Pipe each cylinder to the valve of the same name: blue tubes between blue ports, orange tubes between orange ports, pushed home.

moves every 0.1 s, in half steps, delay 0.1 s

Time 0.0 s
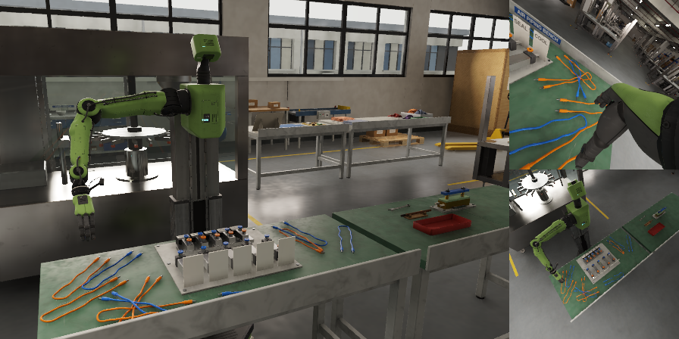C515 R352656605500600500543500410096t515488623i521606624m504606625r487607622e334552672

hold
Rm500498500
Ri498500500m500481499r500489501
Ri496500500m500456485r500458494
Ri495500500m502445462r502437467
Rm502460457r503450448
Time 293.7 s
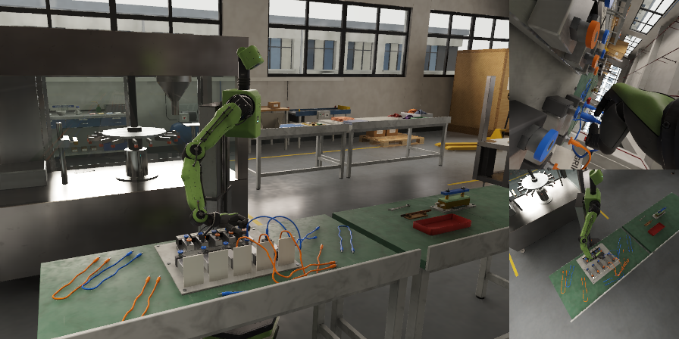C515 R500675653587530462540500592007t517531606i518563608m506543574r490540566e438598687

hold
Rt501505500i501495500
R501498503
Rt500504500i500495500
R502500501i501495500
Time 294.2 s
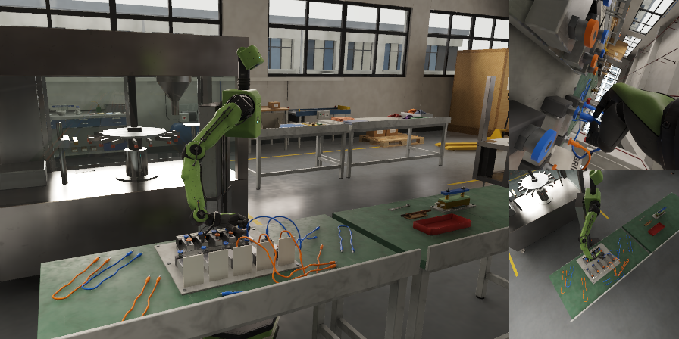C515 R500675653588530462540500592001t518535606i519559608m506543574r490540566e438598687

Ri501495500
Rt500501500i500499500
Rt501503498i501495497m500500499r500500499
Rt502515490i503485489m500500497r500500497
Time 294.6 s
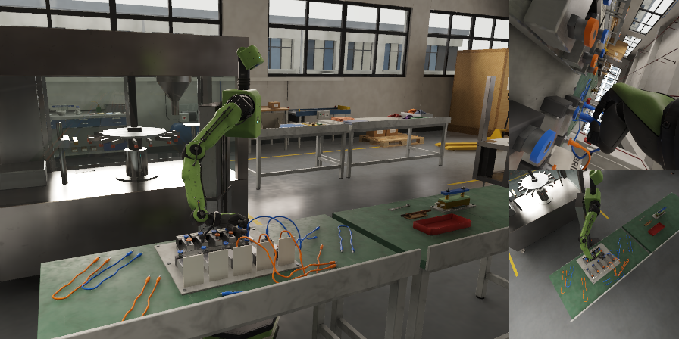C515 R500675653587530462540500592000t517536606i519556608m506543574r490540566e438598687

Rt504524482i506477480
Rt504526480i506475478m500500497r500500497
Rt504524483i506476482m500500497r500500497
R496504498500502500500m500500497
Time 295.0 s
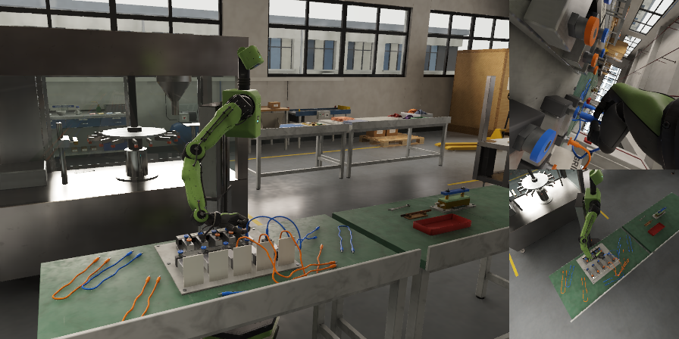C515 R501675653588530462540500592000t517538605i519554607m507543570r490540562e438598687

R495508498500504500500t505527479i507474478m500500497r500500497
R493512497500506500500t505528478m500500497
R494516495500506500500m500500497r500501497
R492518492501506503500i507473477m500500497
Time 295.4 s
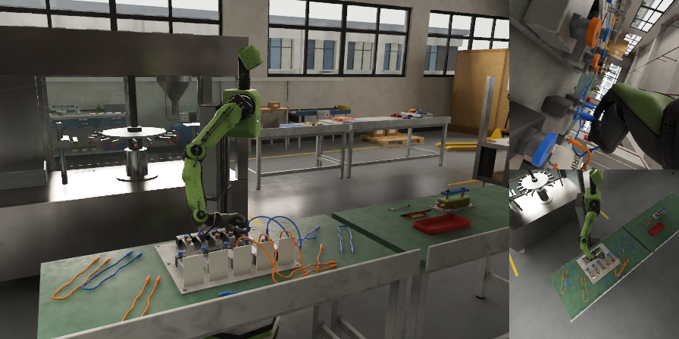C515 R501676653587528459543500590000t516539605i519555608m507544566r490541559e439600688

R491520491501508503500
R491520491m500501498r500501498
hold
hold
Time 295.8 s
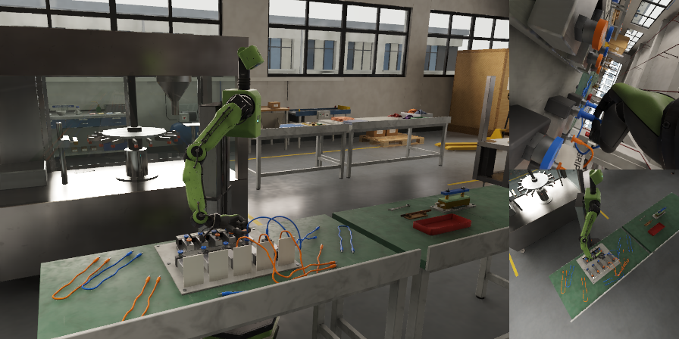C515 R500677652586529457545499589000t515540605i519556608m507544564r490542557e439601689

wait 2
R491510496499502497500
R491506496501502492500
R493502497
R496500498501500498500
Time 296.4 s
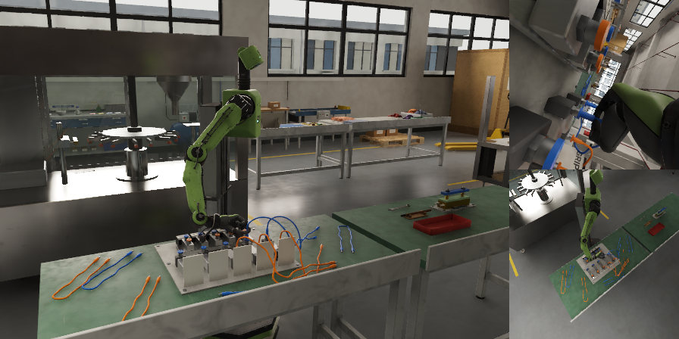C515 R500677652586527457545497589000t516540606i519556608m507544564r490542556e440603689

hold
hold
R496500500
hold
hold
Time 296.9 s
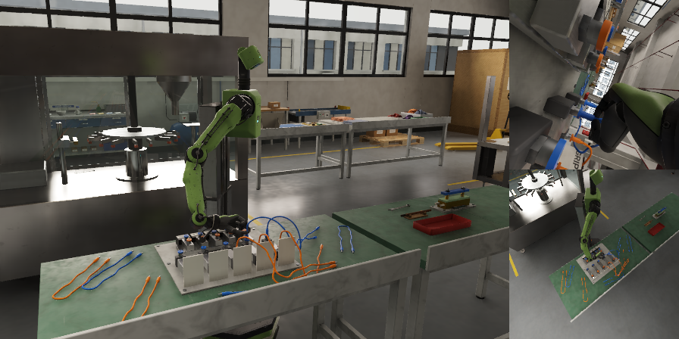C515 R500677652587526458545496589000t516540606i519555608m507544564r490542556e440603689

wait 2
R500500500500500500500 B500500500
hold
R498500499
hold
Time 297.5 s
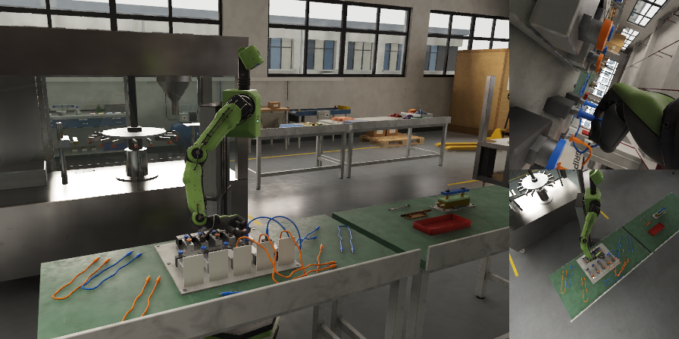C515 R500677652587526458545495589000t516540606i519555608m507544563r490542556e440603689

R500500500
hold
hold
hold
Rt506525479m500501499r500501500
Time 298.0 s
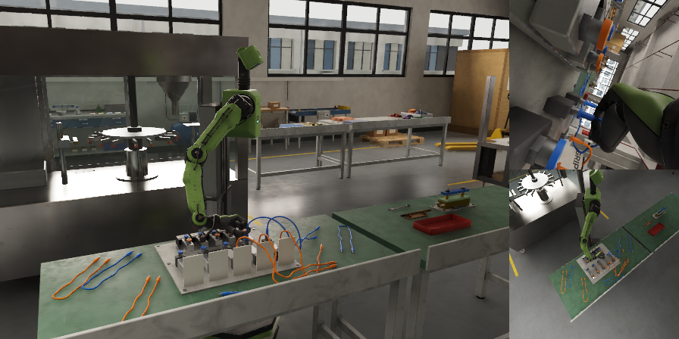C515 R500677652587526458545496589000t516540606i519555608m507545563r490542556e440603689

Rt504518488i504481486m500500502r500500502
Rt502503497i501497496m500498507r500498506
Rt501490502i499509500m500499507r500497507
Rt501488502i498510500m500500506r500498507
Rt501488503i498510501m500500502r500500505
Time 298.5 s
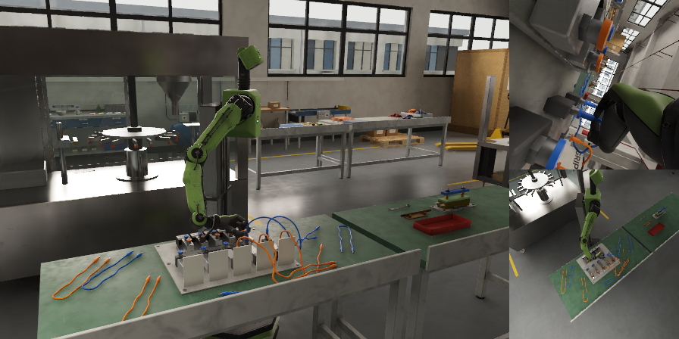C515 R500677652587526458545496589002t517535606i518560607m507543570r490540562e440603689

Rt500496500i499504501m499500504
Rt500500499
R497498503i500499500
R484492506500494500500t500501499m500500501
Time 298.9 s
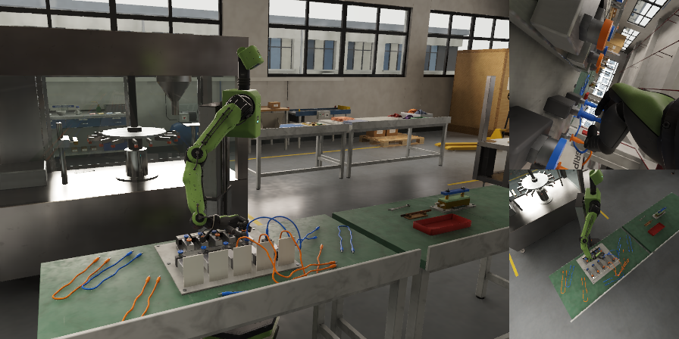C515 R500677652587526458545496589012t518528607i517567608m506543574r490540566e440603689

R473482512501490498500
R467464516502482495500
R467448516503476493500
R473440512503474493500
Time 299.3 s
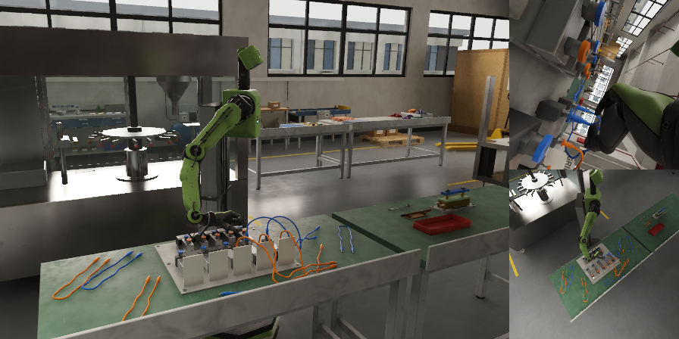C515 R493669656592524470533493594011t518529606i517566608m506543574r490540566e438598687

R481438509504472491500i500499500
R486442507504474491500
R491450505501478492500
R494462504501484494500
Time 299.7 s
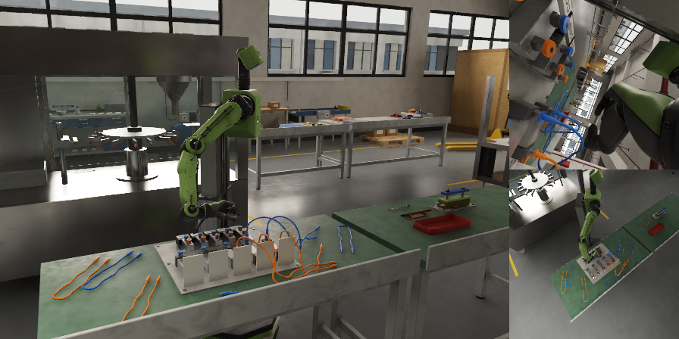C515 R490658658597520486516490598010t518529606i517566608m506543574r490540566e438592682

R498474504502488496500
R499486502
hold
hold
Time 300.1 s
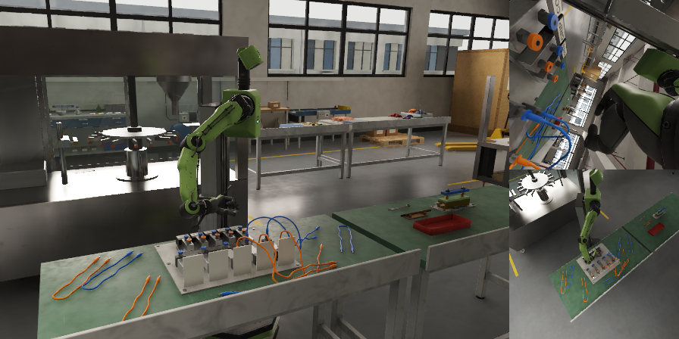C515 R490653658598518494509489599010t518529606i517566608m506543574r490540566e439588680

R502500501i500499499
R505494498506498505500t500502500i500497499
R508486497515494511500t500506498i501494497m500500498r500500498
R511480494521490516500t500502499i500498499m500501500r500500499
R514476493526490520500t500499501i500501501m500500501r500500501
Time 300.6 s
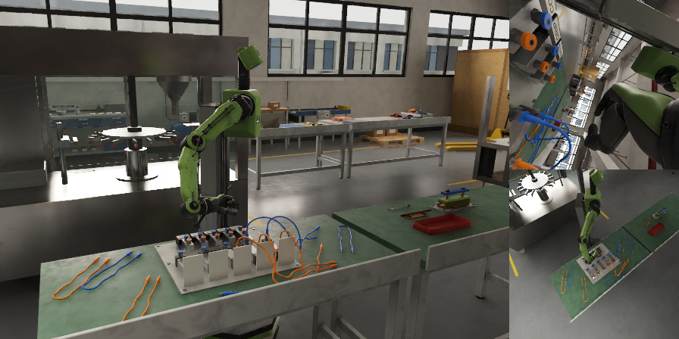C515 R491652658597523498506482598005t518532605i518562606m506543573r490540565e440586677

R517474492527488523500m500500501r500500501
R516474494526488525500t500498501
R516474494526490525500
R516474494524490526500
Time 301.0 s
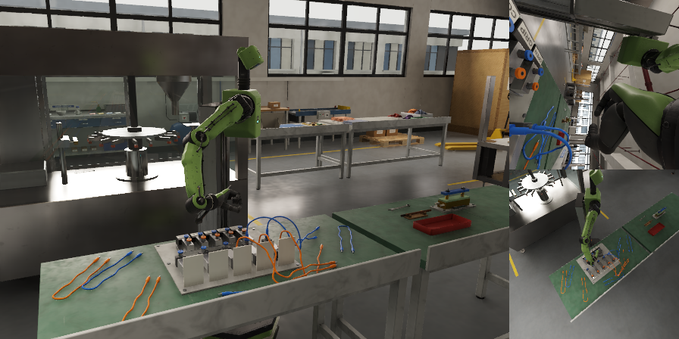C515 R494647657591539512503463593008t518530607i518564608m506543574r490540566e445581672

R516474494523490528500
R516474494523490528500
R516472494520490529500
R515474496519490530500
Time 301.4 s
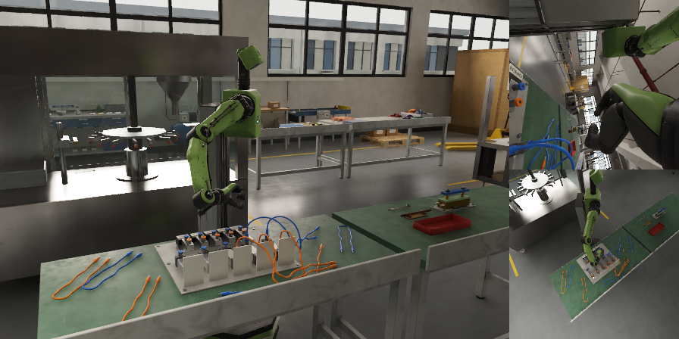C515 R497642656580554527506448585009t517530606i518564608m506543574r490540566e450575667

R515474496519492530500
R516474494519494530500
R516474494518494532500
R517474497518494534500
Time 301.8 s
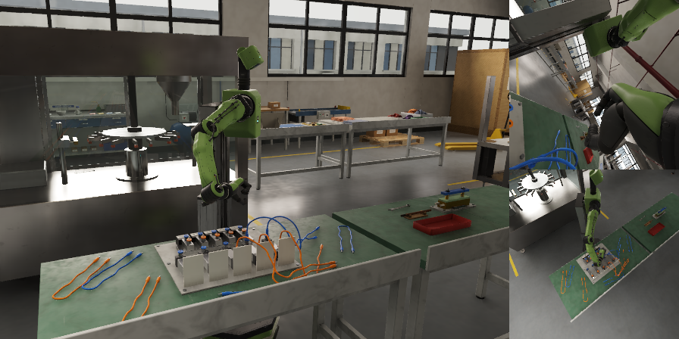C515 R499637655566565539513439578009t517530606i518564608m506543574r490540566e454571664

R517474497516494533500
R515474496514496533500
R515474496513496534500
R515476496513498534500
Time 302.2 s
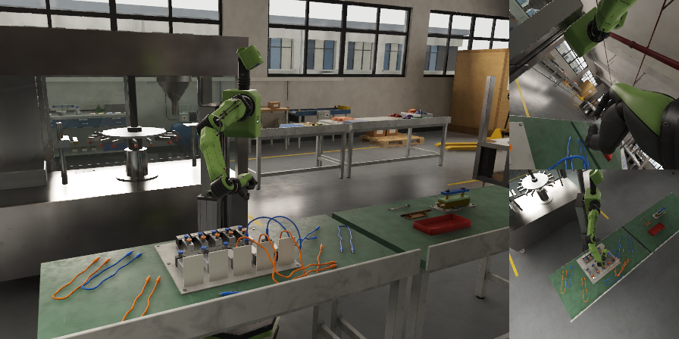C515 R502632654546574550527435571009t517530606i518564608m506543574r490540566e460566661

R515478496510498531500
R512480497507498527500
R510484498506500520500
R504490500504500515500
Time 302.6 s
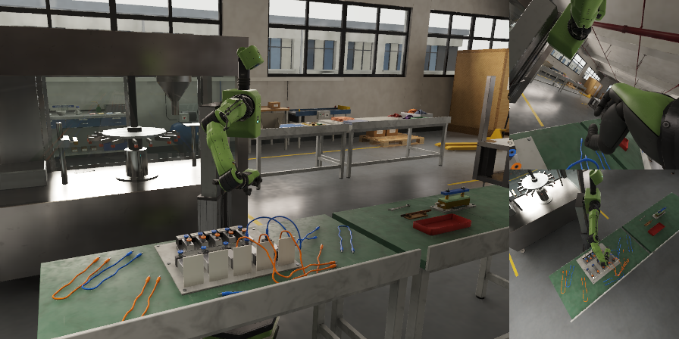C515 R505627653525578557542438566009t517530606i518564608m506543574r490540566e467560659

R502494501
hold
R500500500500500500500
hold
hold
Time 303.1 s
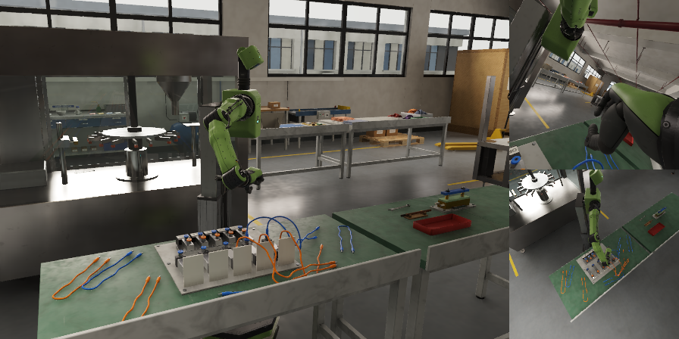C515 R505626653521578559545439565009t517530606i518564608m506543574r490540566e467560659

hold
B499500502
B495500509
B490500519
B485500528
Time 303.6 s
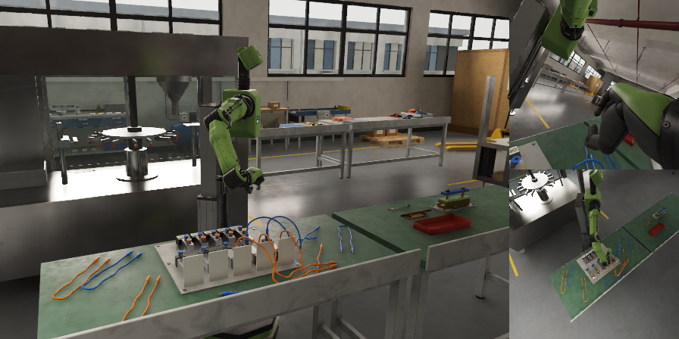C515 R506626654519578559544439566009t517530606i518564608m506543574r490540566e469560659

R500498504 B481499536
B476499545
B472499552
B469499558
